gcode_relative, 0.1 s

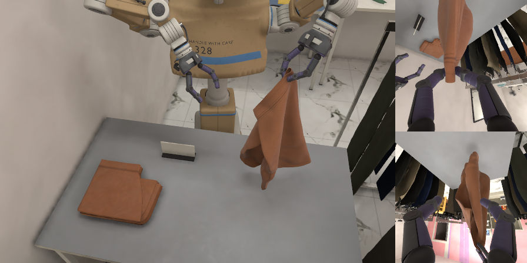R 382 -48 471, 42 50 -76, -77 64 0, 77, tips 0 -47 147, 0 47 147. L 478 200 592, 34 -46 -82, 81 59 0, 0, tips 0 -7 142, 0 -24 145. Base. Camera 1207 -50 1177, -67 -3 -74, -1 100 -4

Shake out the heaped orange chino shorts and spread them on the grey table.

T1 G91 G1 X1.7 Y3.4 Z-1.0 A0.6 B-0.6 C-0.5 S56.6
T1 M100 (index) 0.0 -2.1 0.0
T2 G91 G1 X0.0 Y0.0 Z0.0 A0.0 B0.0 C1.5 S0.0
